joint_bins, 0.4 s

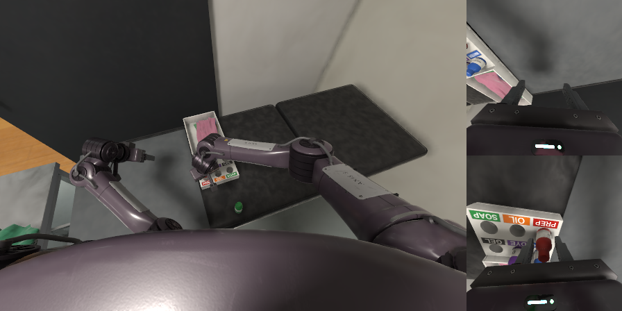R joints 59 -5 -96 63 -57 -33 114, 451 135 74, 22 14 -97, -55 83 -1, 43. L joints 15 -11 53 102 -66 -87 7, 482 390 173, 42 -4 -91, 9 100 0, 78. Torso joints 781. Base. Camera 124 3 779, 52 0 -85, 1 -100 0

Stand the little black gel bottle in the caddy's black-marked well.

129 129 129 130 126 127 129 99 128 128 128 128 128 128 128 181 128 128 128 128
